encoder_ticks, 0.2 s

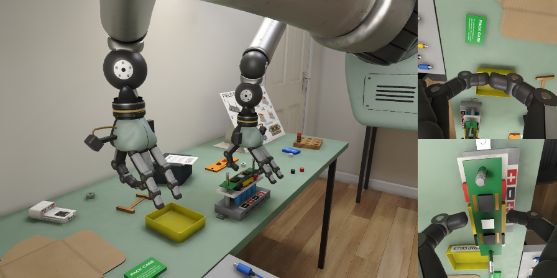R joints 112 -2 -128 111 -46 7 19, 404 28 94, 1 2 -100, -100 1 -1, 47, tips 0 -33 130, 23 101 130, 0 31 131, -23 101 131. L joints 119 69 -124 115 -80 6 -47, 442 398 175, -1 0 -100, 100 0 -1, 0, tips 0 10 128, 23 -91 138, 0 -4 130, -23 -91 138. Torso joints 744. Base. Camera -1 737 428, 58 -77 -27, -80 -60 -1
3319,2021,596,3306,1521,2130,2266,47,0,-33,130,23,101,130,0,31,131,-23,101,131,3399,2833,636,3351,1139,2119,1515,0,0,10,128,23,-91,138,0,-4,130,-23,-91,138,744,0,0,2048

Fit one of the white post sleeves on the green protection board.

3351,2037,621,3324,1505,2157,2274,47,0,-34,130,23,102,129,0,31,131,-23,102,129,3399,2833,636,3351,1139,2119,1515,0,0,9,128,23,-91,138,0,-2,129,-23,-91,138,744,0,0,2048
